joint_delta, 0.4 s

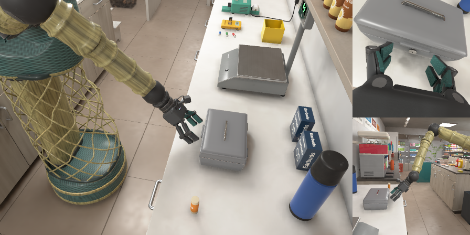R joints 123 37 19 113 -159 -35 -57, 812 -318 954, 70 -1 -71, 0 -100 1, 90. Torso joints 755. Camera 886 -1044 1694, -15 72 -68, 98 21 1

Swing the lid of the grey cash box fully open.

R493504509492503502491500
